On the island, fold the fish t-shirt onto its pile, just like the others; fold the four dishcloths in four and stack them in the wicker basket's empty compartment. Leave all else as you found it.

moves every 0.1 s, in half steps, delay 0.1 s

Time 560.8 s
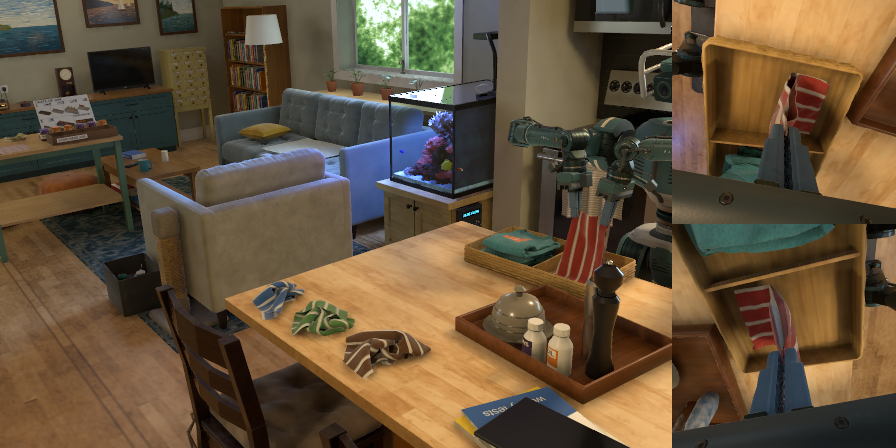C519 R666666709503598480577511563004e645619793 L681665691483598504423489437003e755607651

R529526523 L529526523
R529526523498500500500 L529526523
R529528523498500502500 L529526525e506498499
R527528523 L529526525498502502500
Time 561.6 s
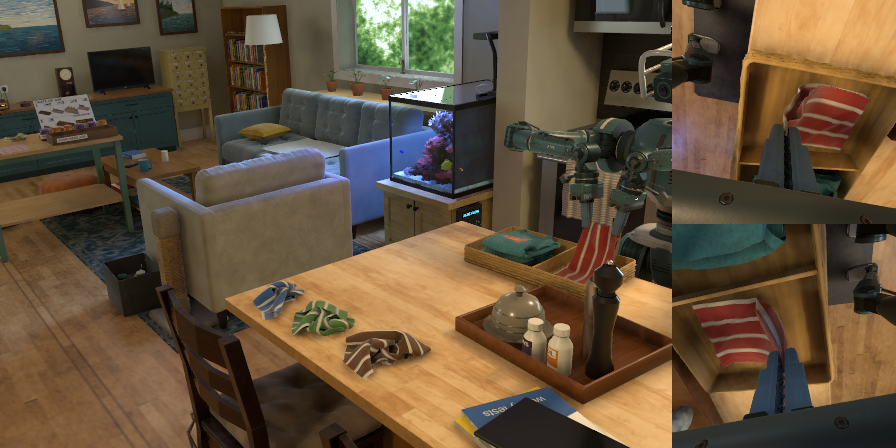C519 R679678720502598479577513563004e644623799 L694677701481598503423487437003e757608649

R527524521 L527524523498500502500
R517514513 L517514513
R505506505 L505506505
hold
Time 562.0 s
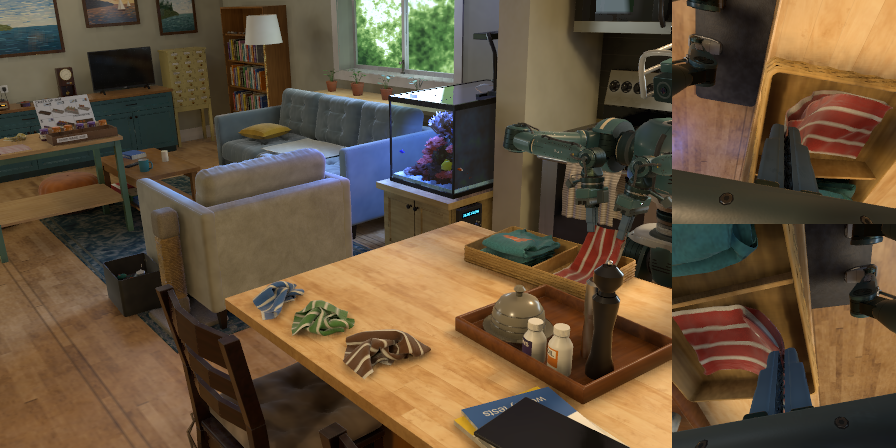C519 R683682724501598478577514563004e644625800 L698682705480598502423486438003e756609649

hold
hold
hold
R500500500498502500500
hold
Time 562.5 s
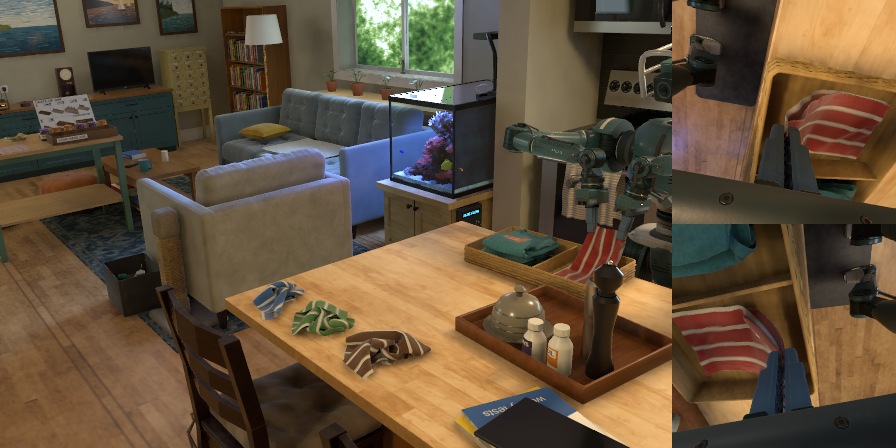C519 R683683724501598478577513563004e643625800 L698682705481598502423486437003e756609649

R503500504 L505500503
R509502506500500502500 L509500506
R514502509498500502500 L512502510498500502500
R515502513498500502500 L514502511e499488504
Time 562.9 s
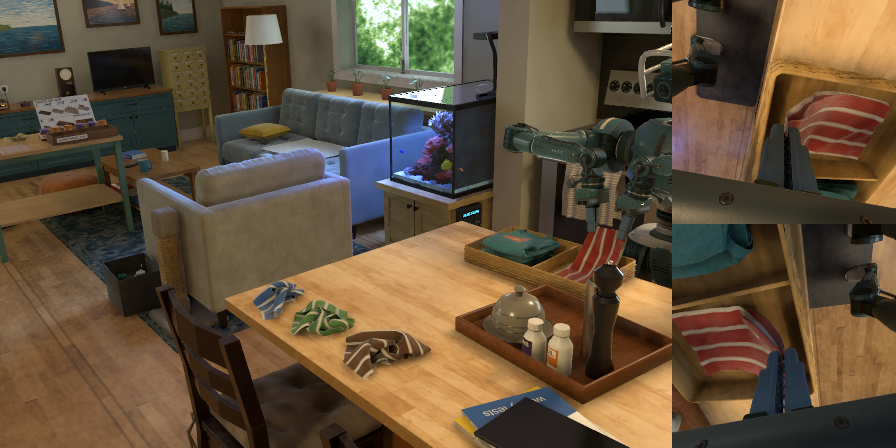C519 R685683725500597477577515562004e643625800 L700682706480598502423486437003e756609649

R505502505502500500500 L507502505500500500500
R488502492505500493500 L488502492505500495500
R478502480508500490500 L478502482508500490500
R473500479508500490500 L473500479508500488500
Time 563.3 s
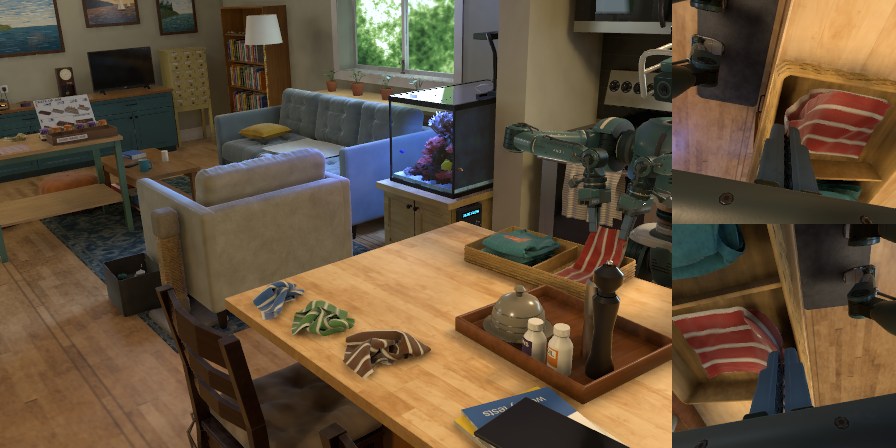C519 R684683725503598479577511563004e643625799 L699682706482598504423489437003e756609649

R475500478508500490500 L473502479508500488500
R475502478508500488500 L473504479508500490500
R475504478508500488500 L475506478508500490500
R475504478508500490500 L473504479508500490500
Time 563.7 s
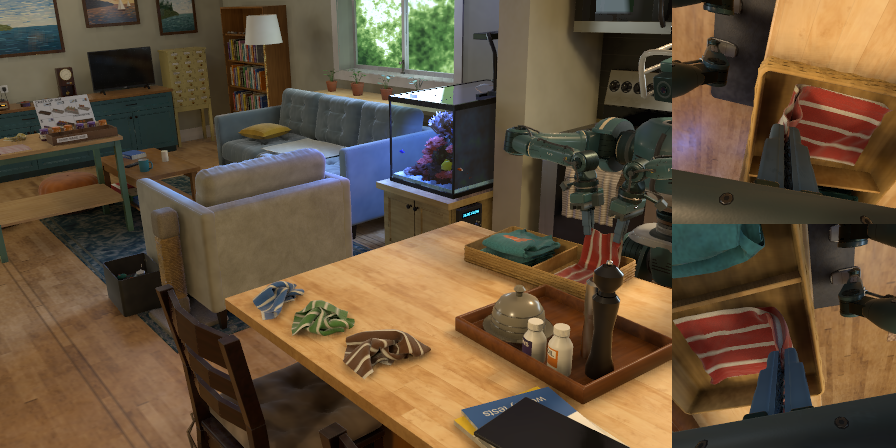C519 R678684720511598486577501563004e644627796 L694683701491599510423499437003e754614648

R476506480508500490500 L473506479506500491500
R476512480506500491500 L476512480506500491500
R476516480507500493500 L478516482506500491500
R478516482507502493500 L476516480507500493500
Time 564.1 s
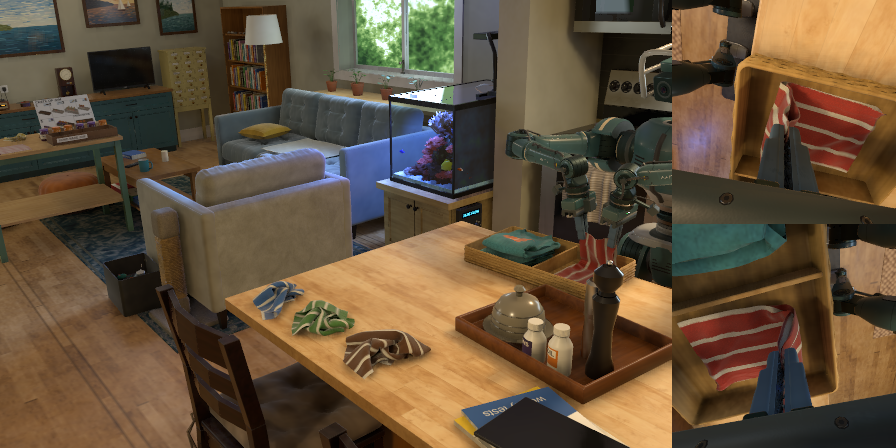C519 R673686715518598492577491563004e644630792 L688685697498599516423509437003e751618649

R478516482507502493500 L476516480507500493500
R478516482507500493500e505508475 L478516482507500493500
R483512485505500493500e504502481 L483512487505500495500
R493504493 L493506493502500498500
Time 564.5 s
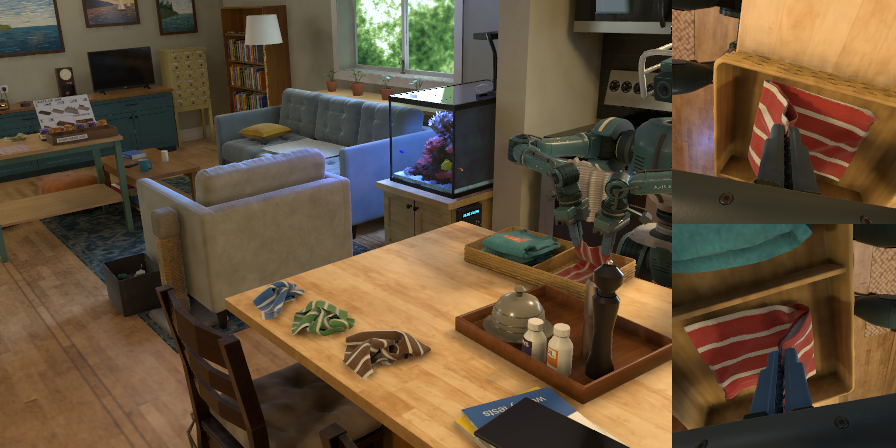C519 R668689711524597497577484562004e645632787 L683688692504598521424516438003e747622650

R498500498
L500500500
R500500500
R495504495502500498500 L495506495502500498500
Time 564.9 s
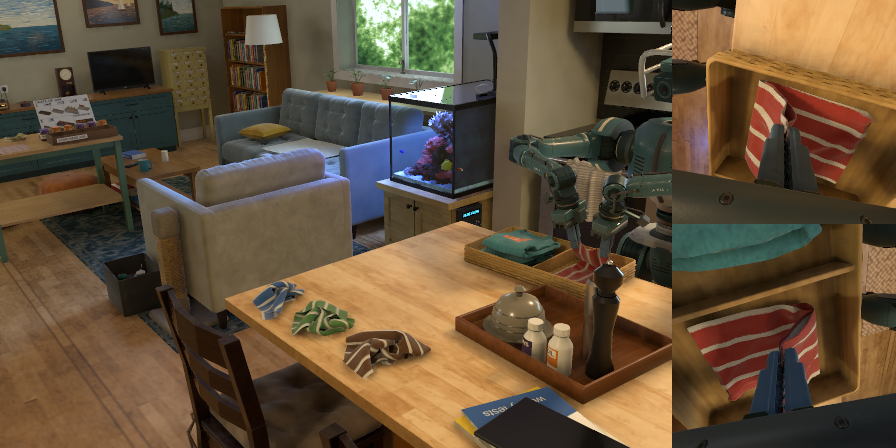C519 R667690711524597497577483562004e645632787 L683689692504598521424517438003e747622650

R486514489503500495500 L486514489503500495500
R480520483505500495500 L480520483505500493500
R480522482505500495500 L478524482505500493500e482516512
R480522480505500495500 L478522482505500495500e482516512
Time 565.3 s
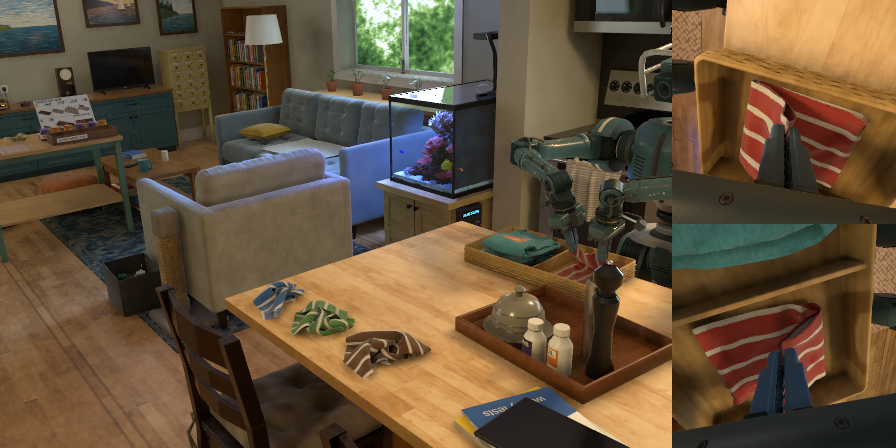C519 R664693708527596500576479562004e646634782 L679692689508597524424522438003e744626652

R478522482505500495500 L480522482505500495500e482520512
R478524482505500495500 L480524482505500495500e480518514
R480526483505500495500 L480526483503500495500e477520517
R482526483503500493500 L481526485503500495500
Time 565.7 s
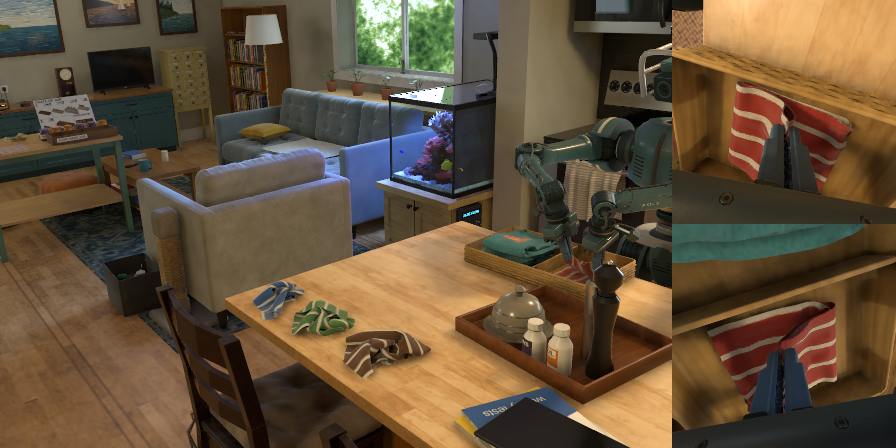C519 R659698704531595503575473561004e649638775 L675697685512595528425527439003e739630656

R483524485503500493500 L481528485505500495500
R483526485 L481526485503500495500
R483528485502500500500 L483526485
R486520489 L488520490
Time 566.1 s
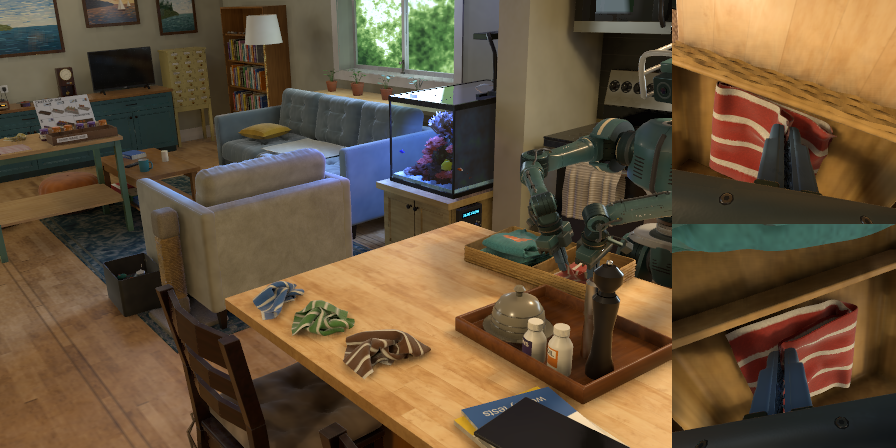C519 R655704700535594505574469560004e652642770 L670703682515594530426531440003e734636660

L495512495
L498502498
R500500500
hold
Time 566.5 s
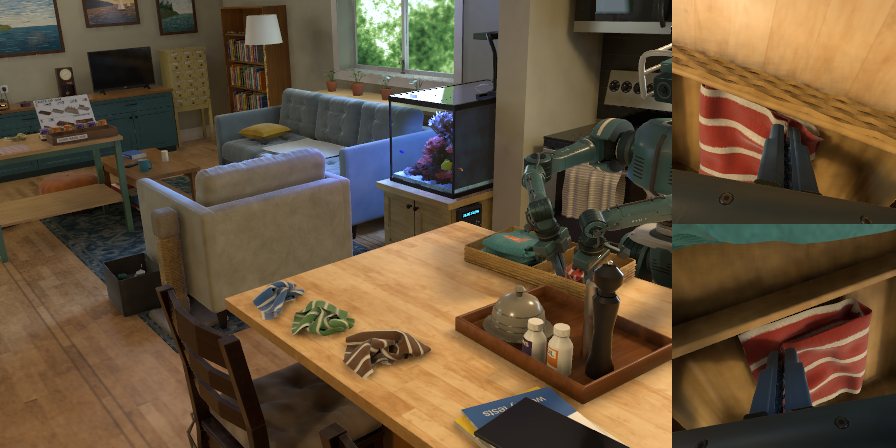C519 R654706699534594506574469560004e652643768 L669705681515594530426531440003e734637661

hold
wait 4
R497500496 L497502496
R495502495 L495502495
R495502497
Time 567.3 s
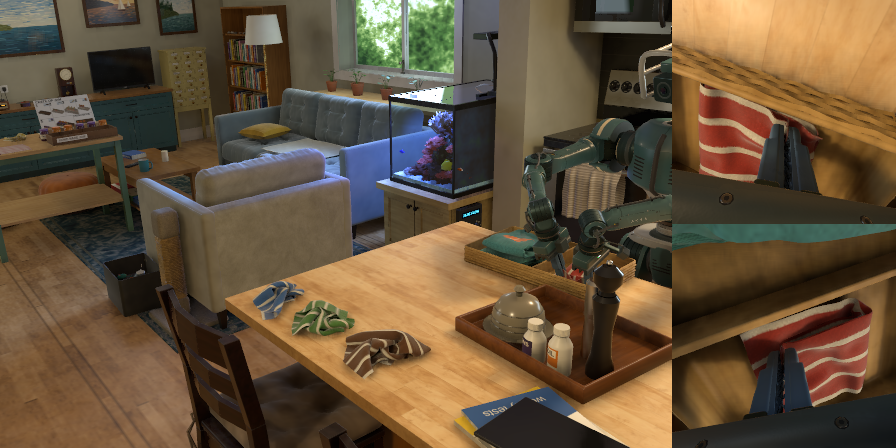C519 R653706699534594506574469560004e653643767 L669705680515594530426531440003e733637661

L498502500
hold
hold
hold
R498500498500500500511 L500500498500500500512
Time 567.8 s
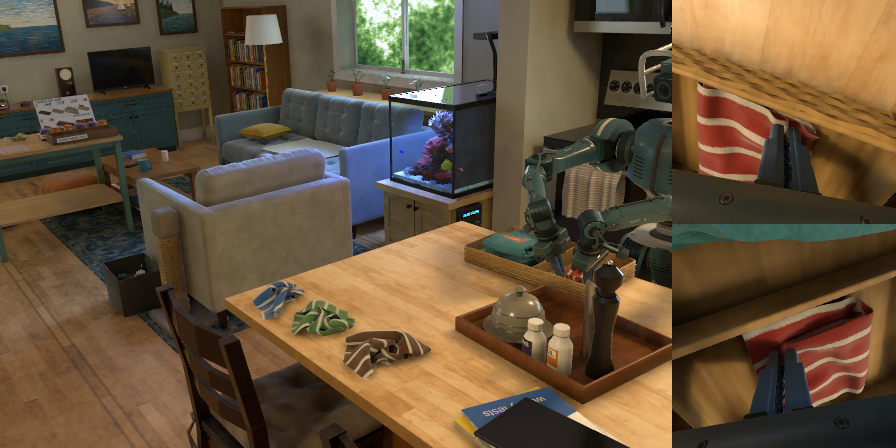C519 R653706699534594506574469560004e653643767 L668705680515594530426531440003e733637661

R495498497 L497500496
R493500493497500505500 L491500494497500505500
R487500488492500510500 L486500491492500510500
R485502487490500512500 L483500487490500512500
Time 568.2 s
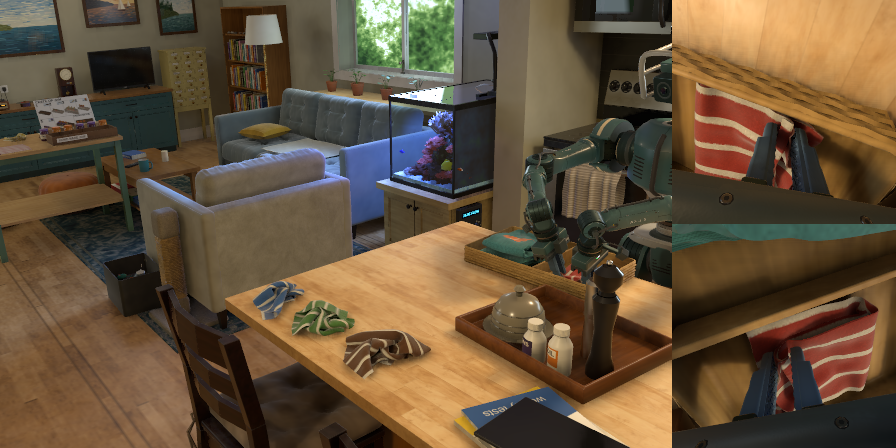C519 R652706698532595504574472561015e653642767 L667705679513595528426528439015e733637661

R483502487488500513500 L483500487491500514500
R483502487488500513500 L483500485491500514500
R483500487490502512500e495488505 L483500485490500512500
R483500485490500512500 L483500485490500512500
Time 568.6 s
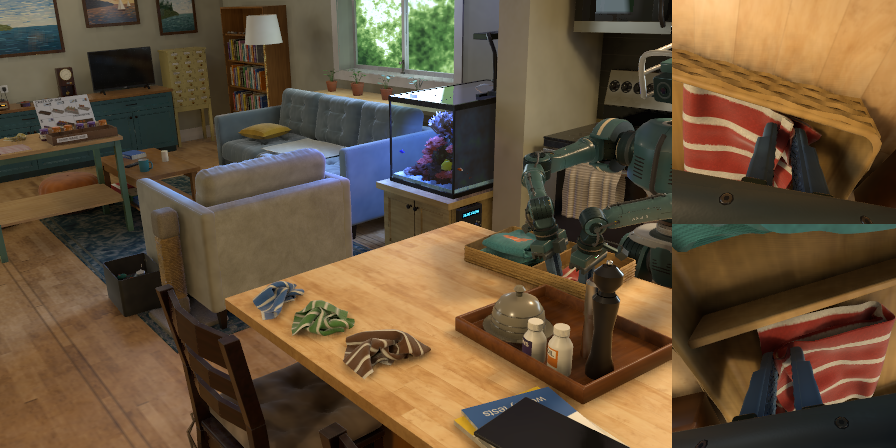C519 R648706695523597496576485563015e652641769 L663705676503598521423516438015e734635660

R483496487490500512500 L483498487490500512500
R488482492492500510500 L488484492492500510500
R493466495493500507500 L493466495493500507500e509468494
R497458496493500507500 L497456496493500507500
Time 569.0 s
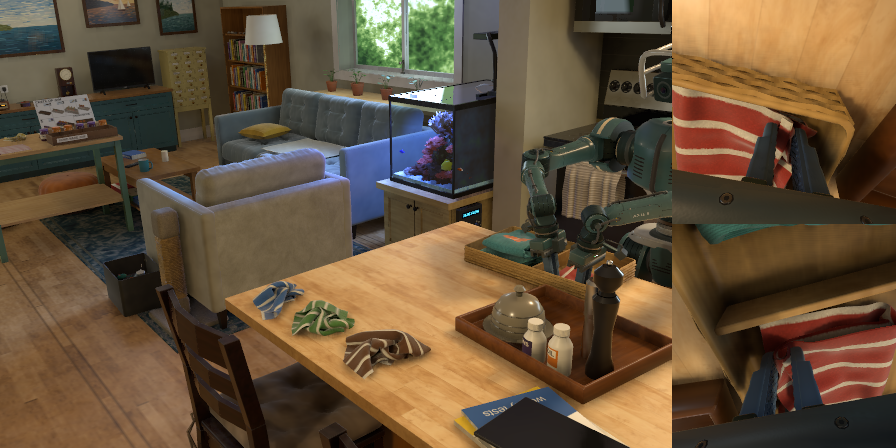C519 R645703692515598489577495563015e651638771 L660703674495599514422505437015e736631659

R500456500495500507500 L500454498495500507500
R507444513497500505500 L513444504497500505500
R515430526e487458535 L527432511
R521426533e488454533 L533424514
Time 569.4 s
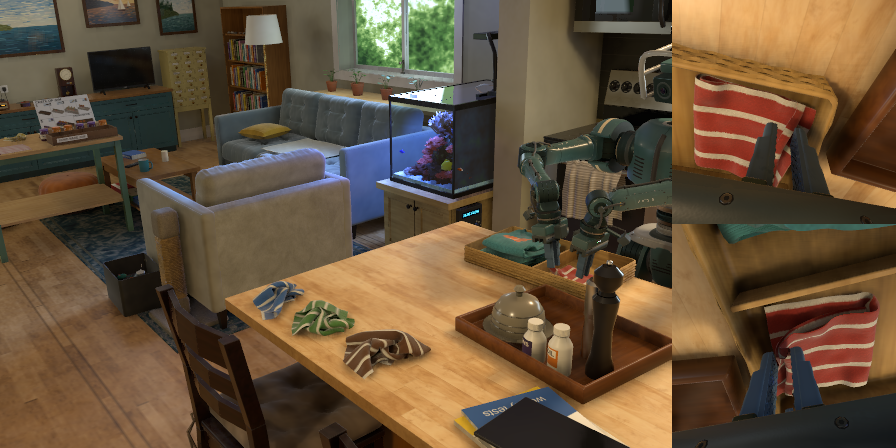C519 R646692694511598486577500563015e648631777 L662691674491599511422500437015e740623656

R523426532 L536424515
R521426533 L534426516
R518432529 L531432514
R512458518 L520458508
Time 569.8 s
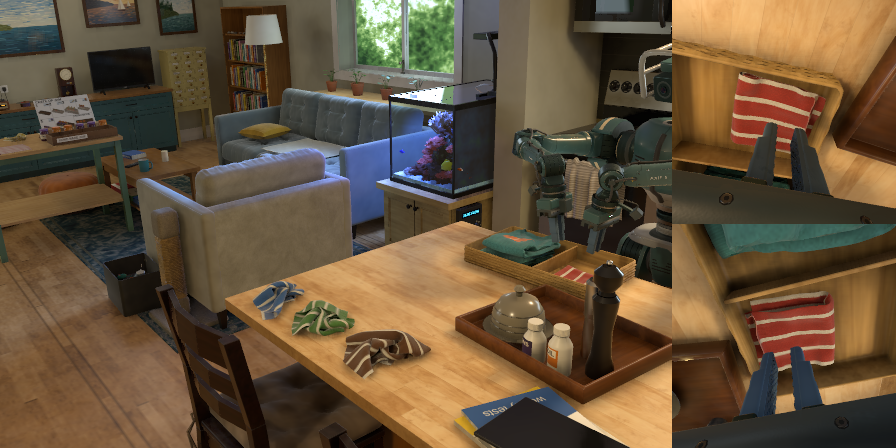C519 R650675701511598486578501563015e646623784 L670674677491599511422500437015e747614653

R505486505
hold
hold
L500500500
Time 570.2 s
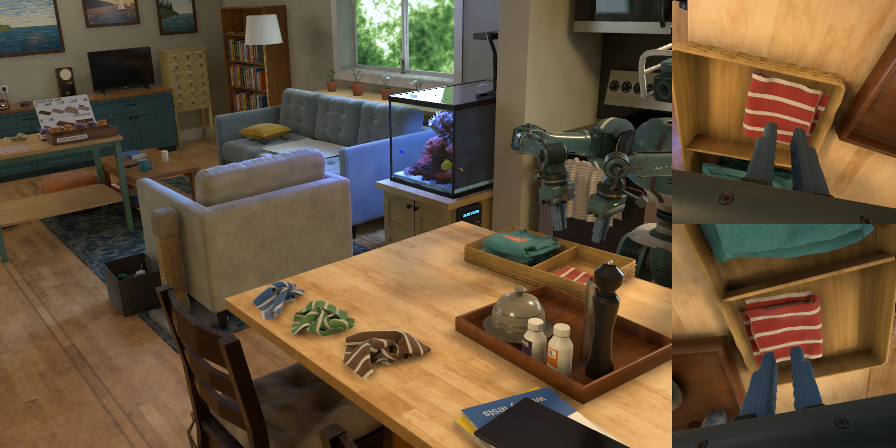C519 R652672702511598486578500563015e646623785 L671671678491599511422500437015e748614652

hold
hold
hold
hold
R501536494 L494536501e493506504
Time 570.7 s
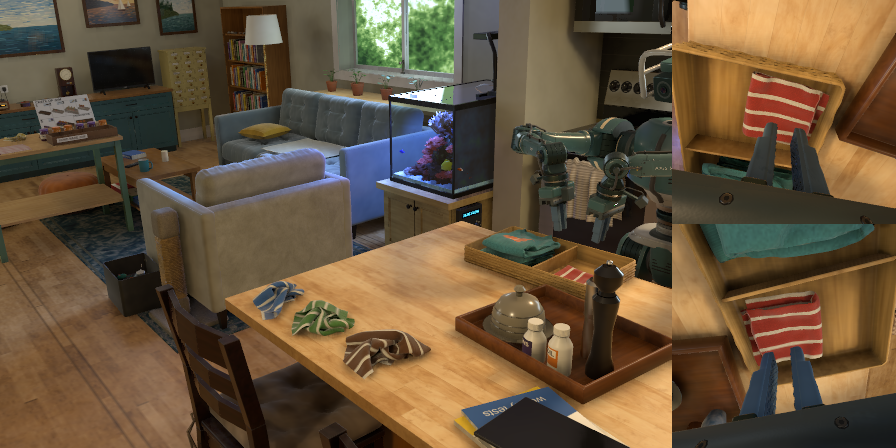C519 R652672702511598486577500563015e646623785 L671671678492599511422500437015e748614652

R499572486 L488570500e484526503
R497584482 L484584501e482540502
R497582482 L484582501e478542504
R499582484 L486582503e481542506
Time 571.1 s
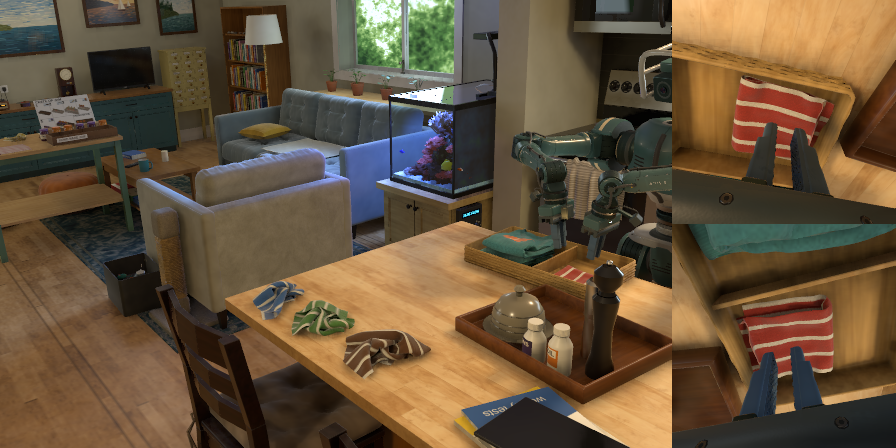C519 R651689699511598486577500563015e647630781 L668688678492599511422500437015e743621653

R499580486 L486578501e481542508
R498556490 L490556500
R499534496 L498534500
R500522500 L500522502
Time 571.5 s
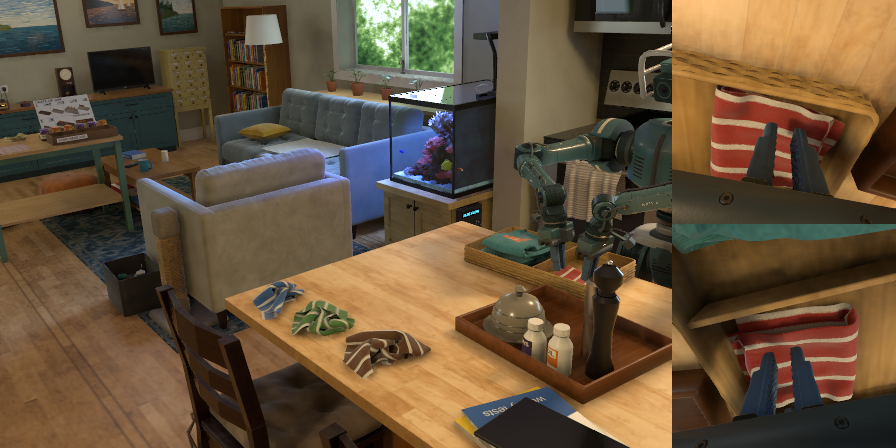C519 R651702697511598486577500563015e647637779 L666701678492599511422500437015e741628655

R500522502 L500522500
R498522500e501504496 L500524500
R500520500 L502520502
R507512505 L507512505
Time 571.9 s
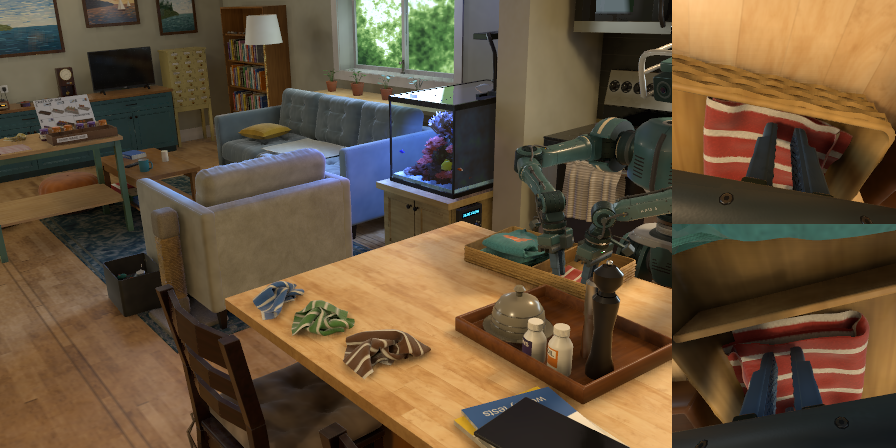C519 R651707697511598486577500563015e648639778 L666706678492599511422500437015e740630655

R513506512 L512504510
R515500513 L515500513
R515500513 L517500513
R515500513 L517500513
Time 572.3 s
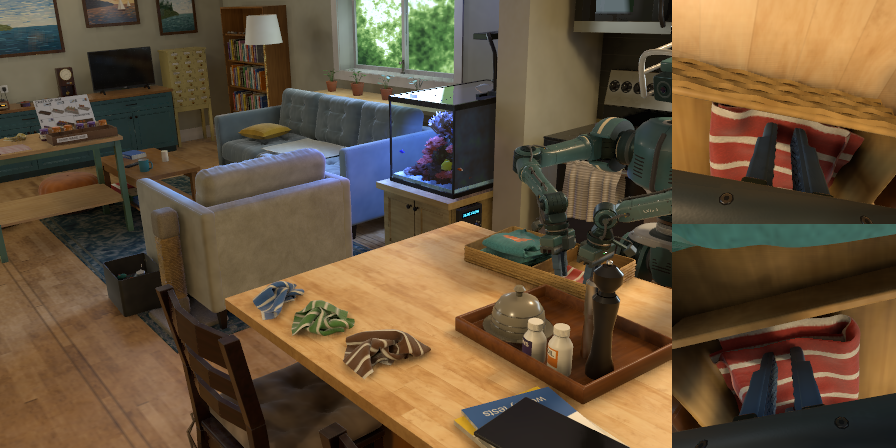C519 R654707700511598486577500563015e647639781 L669706681492599511422500437015e742630653

R515500513 L515498513
R515500513 L515498513
R515496513 L514496511
R510482508 L509482506e507484496
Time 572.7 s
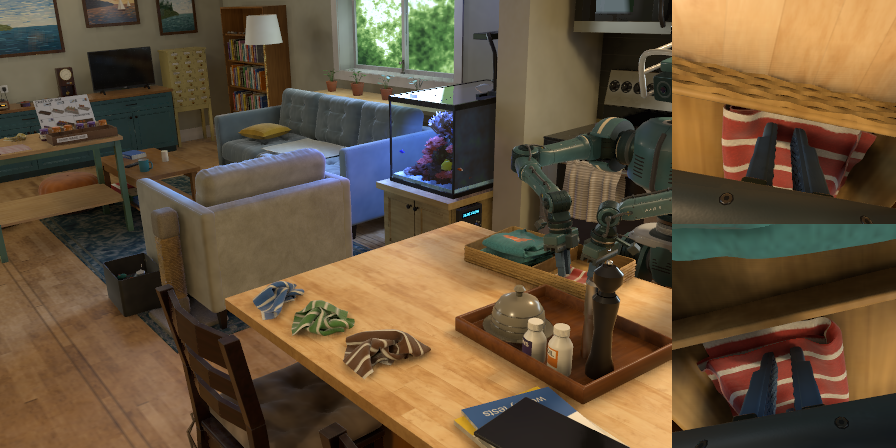C519 R658707703511598486577500563015e646639784 L673706684492599511422500437015e743629652

R505466503 L503468504e506476499
R502460502 L502460502e506476499
R502458502 L502456502e508476498
R499446506e499468506 L506446499e513474495
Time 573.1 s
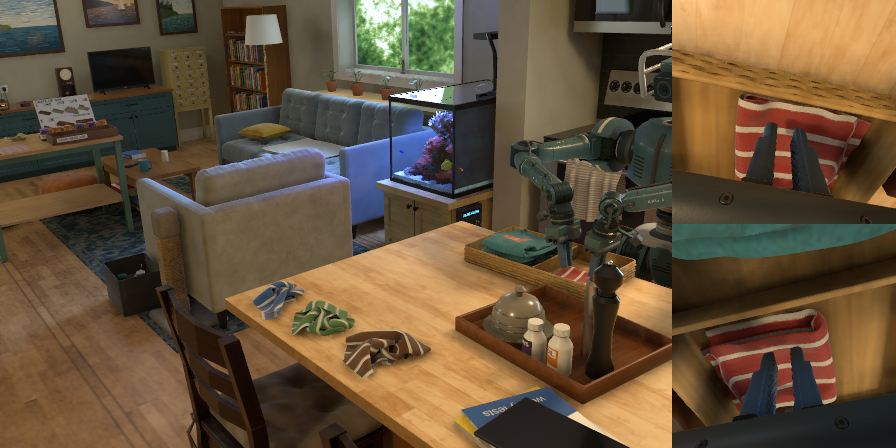C519 R659699703511598486577500563015e645635785 L673698684491599511422500437015e745624652

R498434509 L507436495e517468495
R498430511 L509430494e518464497
R498430511 L509430494
R496430511 L509432494500500500500
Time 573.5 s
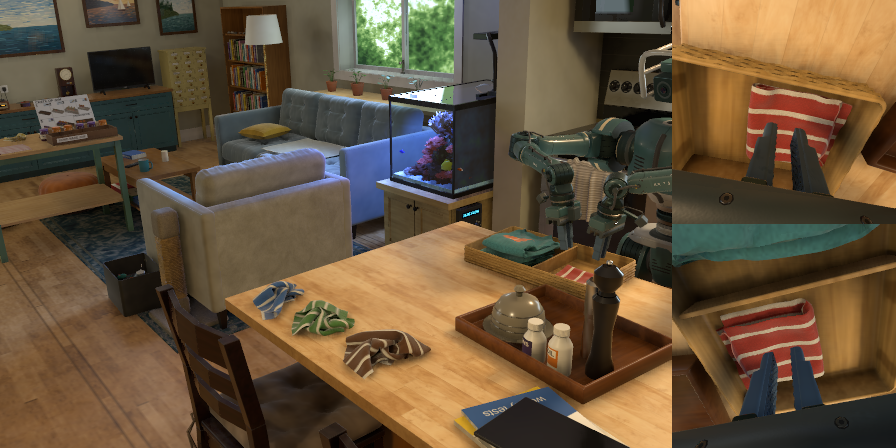C519 R658684705511598486577500563015e645627788 L675683683491599511422500437015e749617651

R496430511 L509430494
R498432511 L509430494
R498436511e504466507 L509436494e513466504
R497460507 L506460497
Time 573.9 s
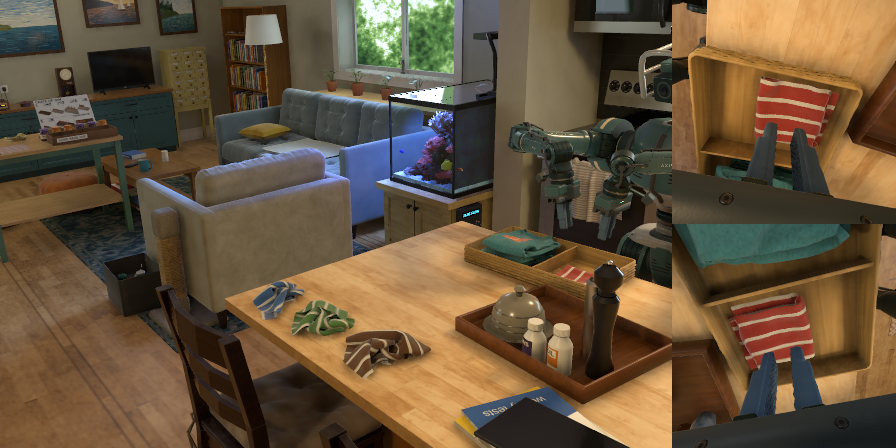C519 R657669707511598486577500563015e646620790 L677668682491599511422500437015e752610651

hold
R500500498
hold
hold
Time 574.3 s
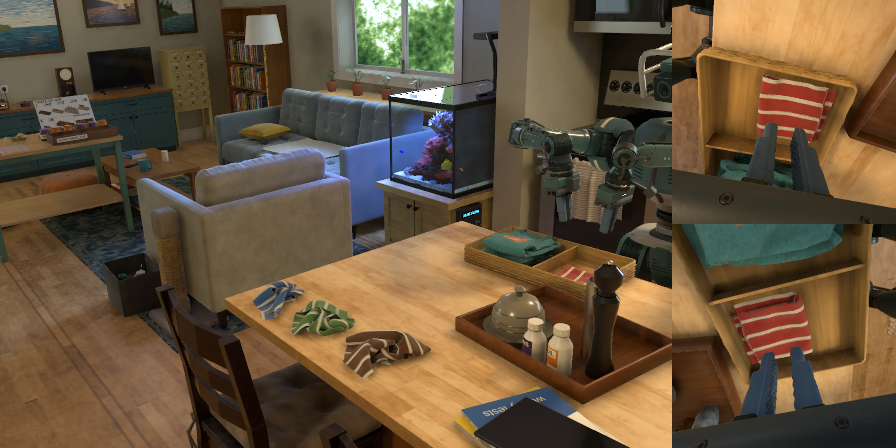C519 R657667708511598486578500563015e646619790 L678666682491599511423500437015e752609651

hold
hold
B500498500
B499496501
L500500500 B499494502
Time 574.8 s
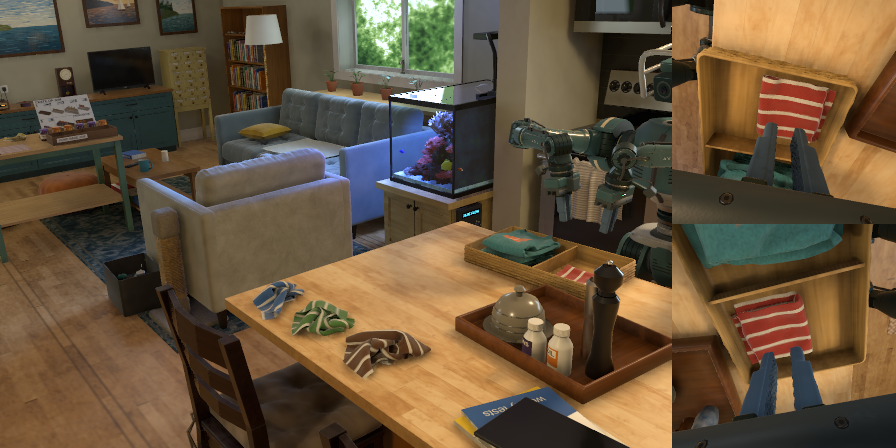C519 R657667708511598486577500563015e645619790 L677666682491599511423500437015e752609652

B499492502
B498489503
B498487503
B498486504
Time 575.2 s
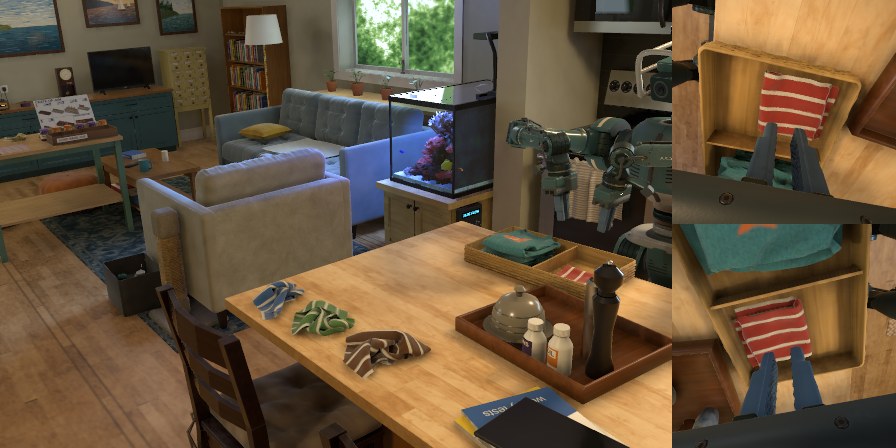C519 R655667711512598486577500564015e643619793 L676666685491599511423500436015e751609656

B497484504
B497482505
B497480505
B496478506
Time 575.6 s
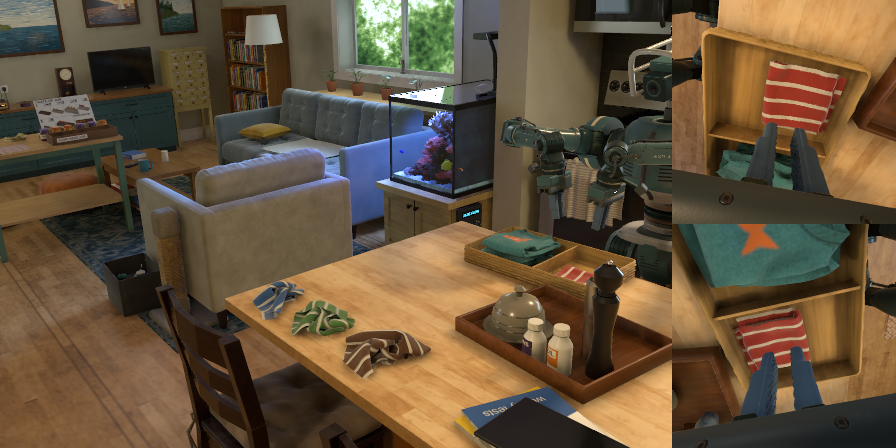C519 R653667716512598486576500565015e639619799 L674666691491599511424500435015e749609662

B496476506
B496474506
B496473507
B495472508
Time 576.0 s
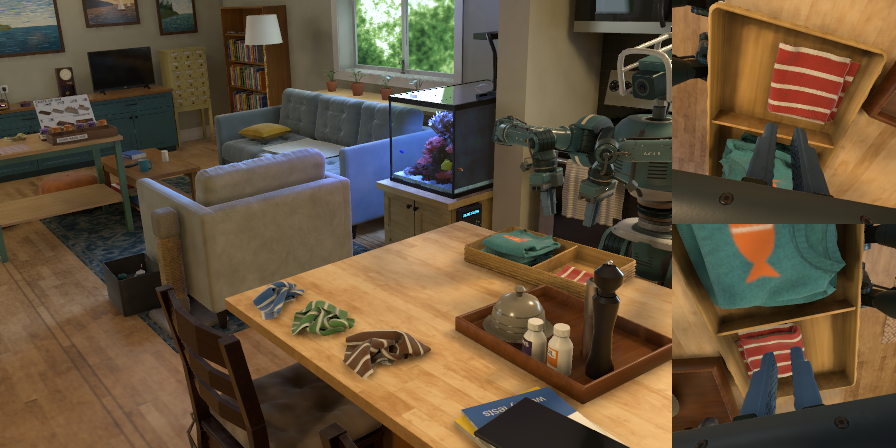C519 R648667724512598487575500566015e633619806 L670666699491599511425500434015e746609672

B495470508
B495469508
B495467508
B495466508
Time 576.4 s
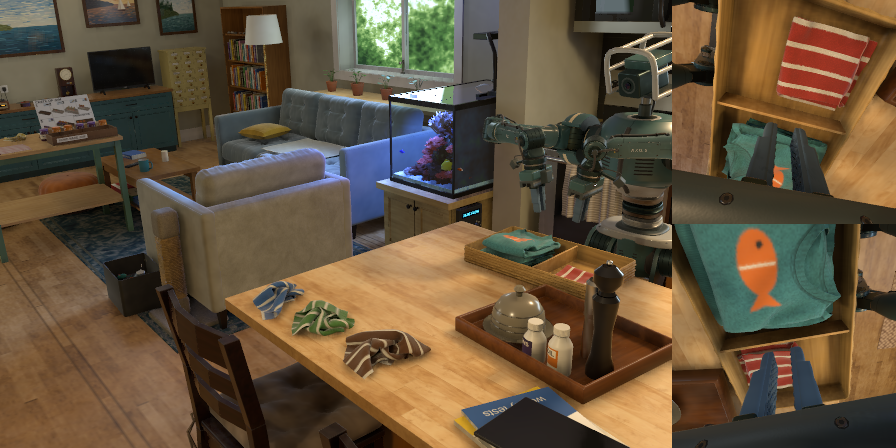C519 R643667733512598487573500568015e625619815 L665666709491599510427500432015e741609684

B495465509
B494464509
B494464509
B494463510
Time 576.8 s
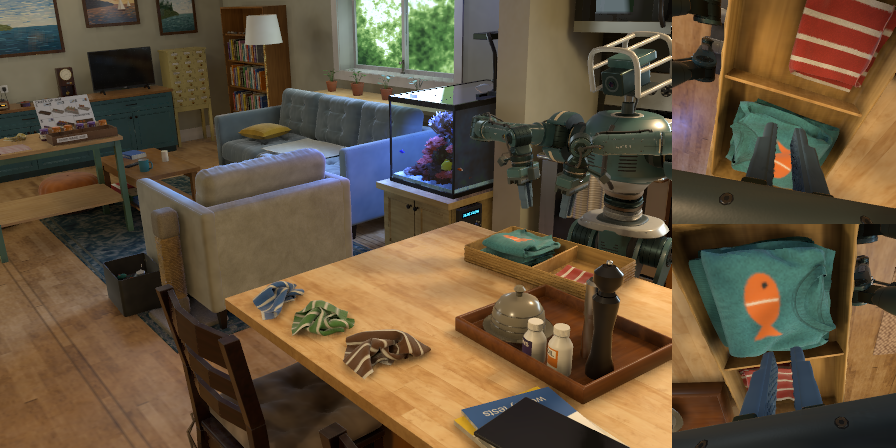C519 R636667743513598487571500570015e616619825 L659666720490599510429500430015e736609698

B494462510
B494461510
B494461510
B494460510
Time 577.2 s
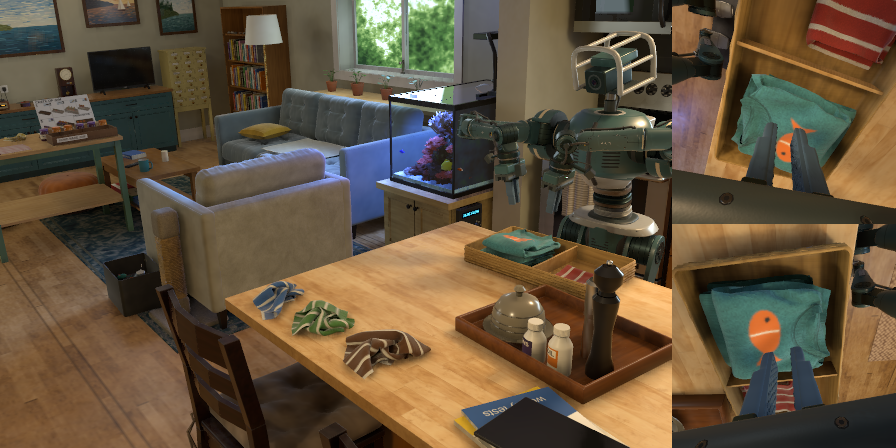C519 R629667754513598488569500572015e606619836 L652666732490599510431500428015e730609712

B493460510
B493460510
B494461510
B494461511
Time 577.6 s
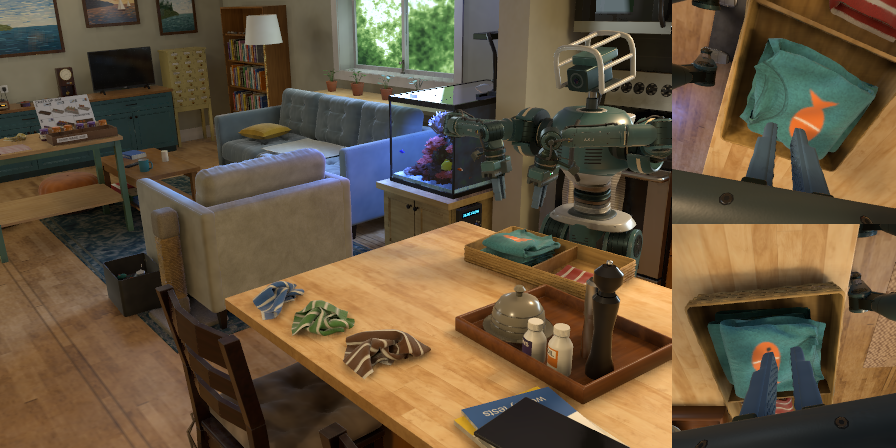C519 R621667766513598488567500574015e595619847 L645666744490599509433500426015e723609727

B494460511
B494461510
B494461509
B494462509
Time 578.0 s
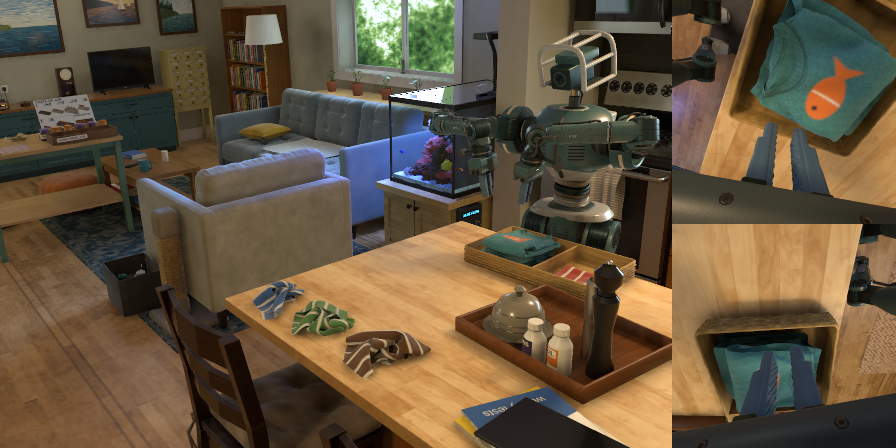C519 R612667777514598488564500577015e584619857 L637666756489599509436500423015e716609741

B494462510
B494463510
B494464509
B494465509
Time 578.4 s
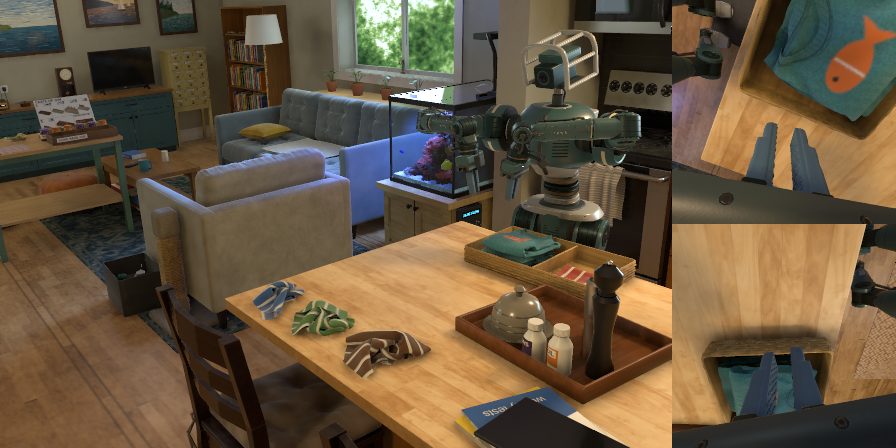C519 R604667787514598489562500578015e574619866 L629666767489599509438500422015e708609754

B495467509
B495468508
B495469508
B495470508
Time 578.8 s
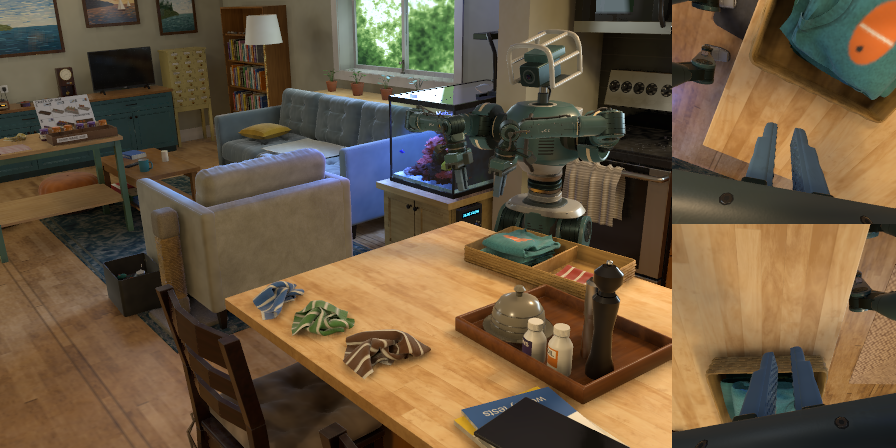C519 R596667796514598489560500580015e564619874 L622666776489599509440500420015e702609766

B496471507
B496473507
B496475507
B496477506
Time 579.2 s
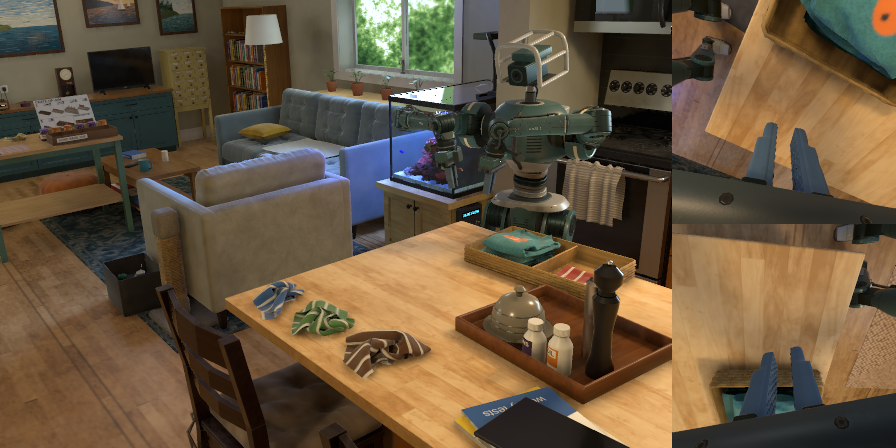C519 R589667803515598490558500581015e556619880 L616666784489599508442500419015e696609775

B496478505
B497480505
B497481505
B497483505
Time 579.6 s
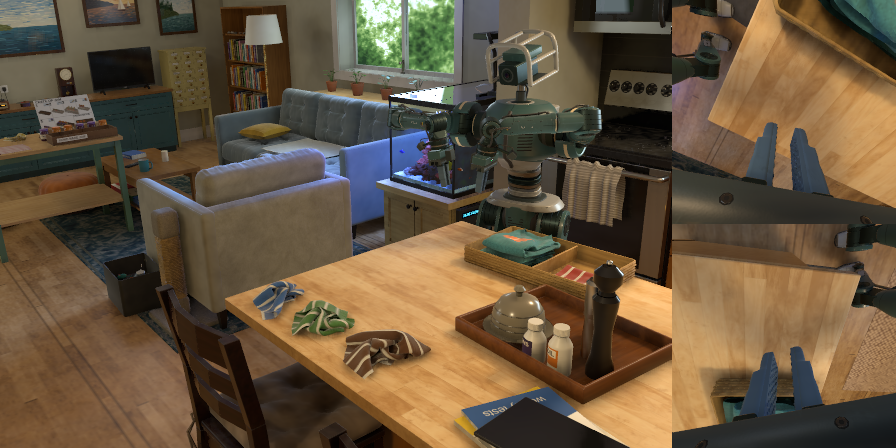C519 R584667809515598490557500582015e550619885 L611666790489599508443500418015e691609782

B497486504
B498488503
B499490502
B499492502
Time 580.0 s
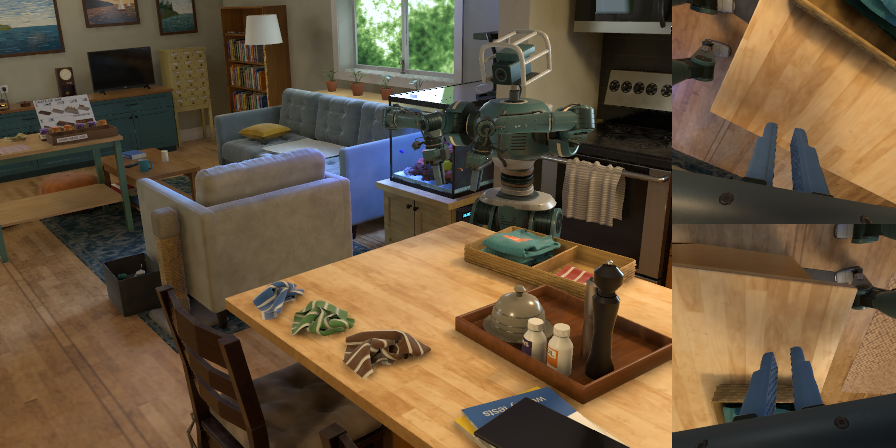C519 R581667812515598490556500583015e546619888 L608666794488599508444500417015e688609786

B499493502
B499495501
hold
B500499501
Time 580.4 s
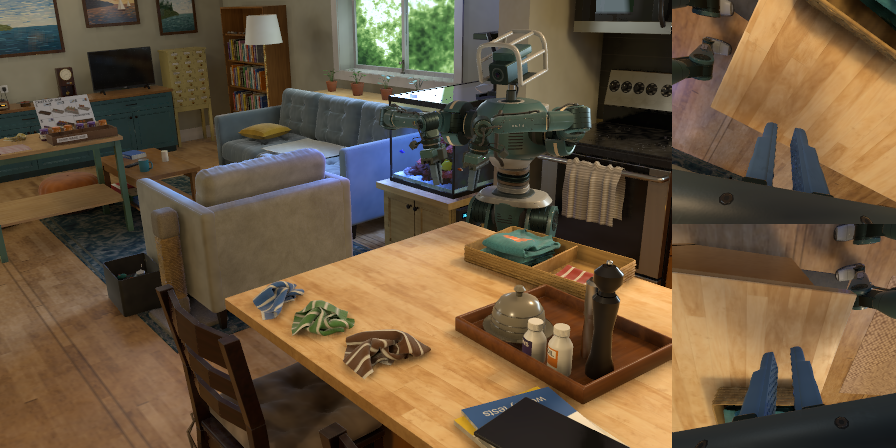C519 R579667814515598490555500583015e544619889 L607666796488599508445500417015e687609788

B501497504
B501493507
B501490509
B502486512
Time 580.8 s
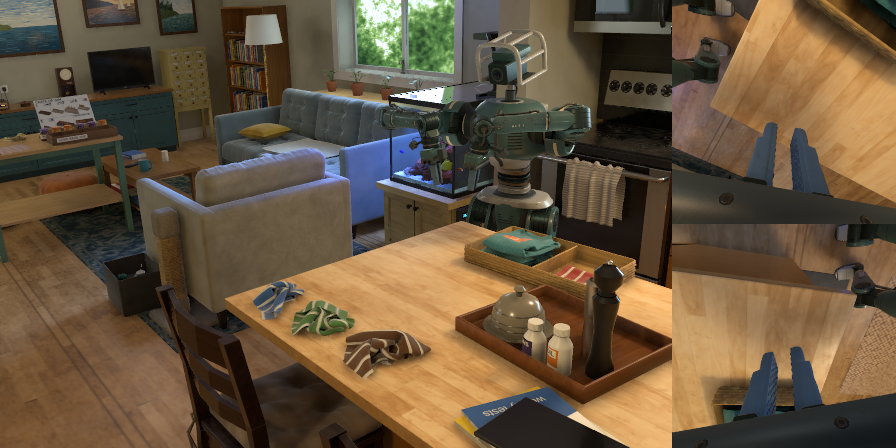C519 R579667813515598490554500584015e542619888 L607666795488599508446500416015e687609790

B503483516
B503481519
B503478522
B504475524
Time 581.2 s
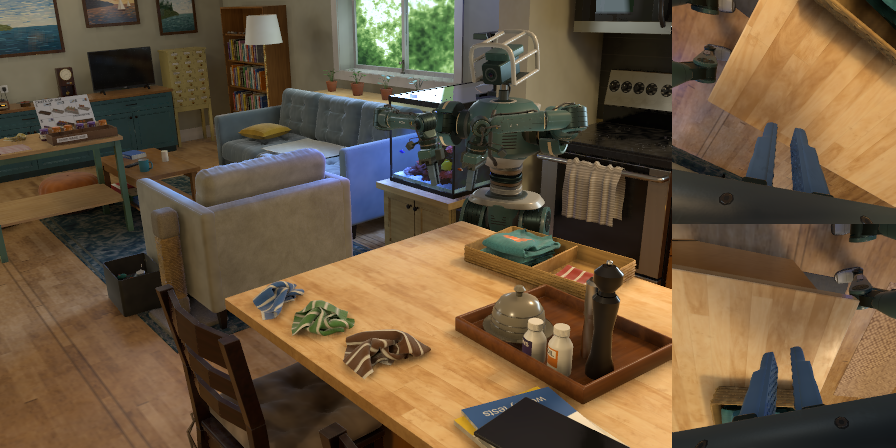C519 R577667813516598491550500587015e536619885 L605666796488599507450500413015e686609795

B504473526
B505470528
B505468530
B506467532
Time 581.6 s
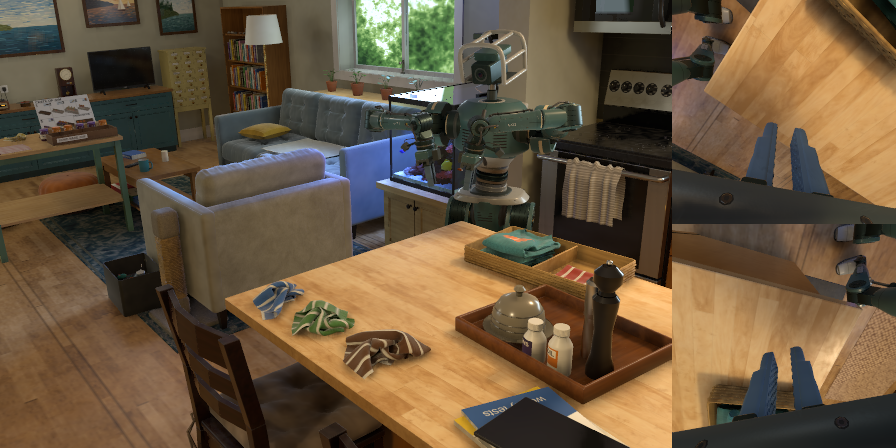C519 R573667811516598493542500591015e526619879 L603666797487599506458500409015e683609803

B506466534
B506464535
B506463535
B507462536
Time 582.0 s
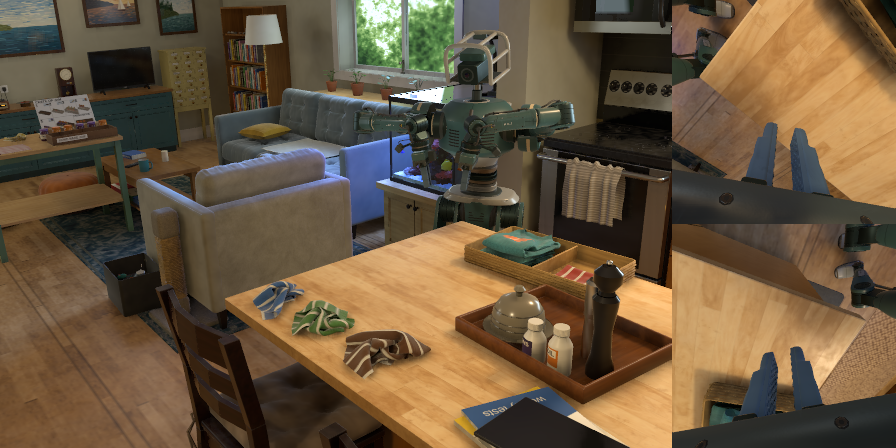C519 R569667808517598494533500595015e514619871 L600666798487599505467500405015e679609812

B507462537
B507462537
B506462537
B506463536
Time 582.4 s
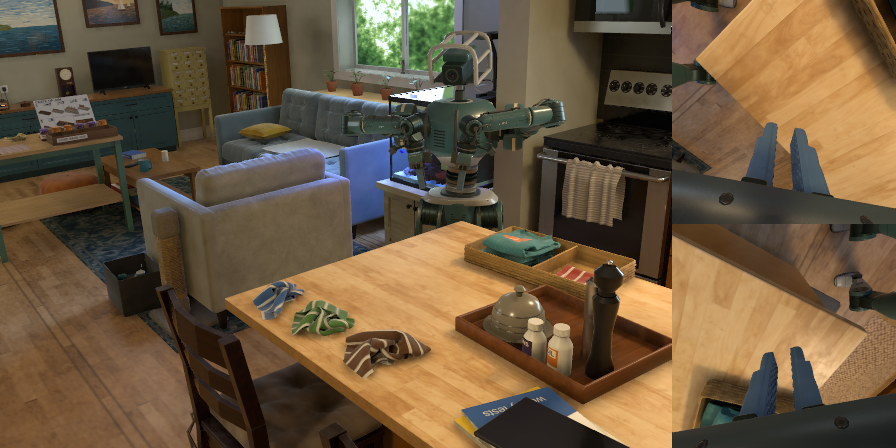C519 R564667805517598496522500598015e503619861 L597666798486599503478500402015e674609821

B506463536
B506464534
B506466533
B506468532
